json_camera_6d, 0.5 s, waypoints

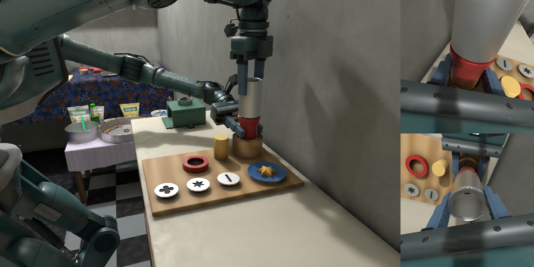R 124 -114 678, 2 92 39, 69 -29 66, 55. L 130 -9 716, 43 56 -71, -90 19 -39, 47. Base. Camera 352, -3 -92 -39
{"right": {"position": [0.124, -0.114, 0.678], "rotation": [-0.724, -0.256, 0.641, 0.690, -0.293, 0.662], "gripper": 0.055}, "left": {"position": [0.130, -0.009, 0.716], "rotation": [0.090, -0.804, -0.588, -0.900, 0.187, -0.394], "gripper": 0.047}, "base": [0.000, 0.000, 0.000]}

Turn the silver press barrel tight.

{"right": {"position": [0.124, -0.112, 0.677], "rotation": [-0.115, -0.381, 0.917, 0.993, -0.058, 0.100], "gripper": 0.070}, "left": {"position": [0.130, -0.009, 0.716], "rotation": [0.090, -0.806, -0.585, -0.899, 0.187, -0.396], "gripper": 0.039}, "base": [0.000, 0.000, 0.000]}
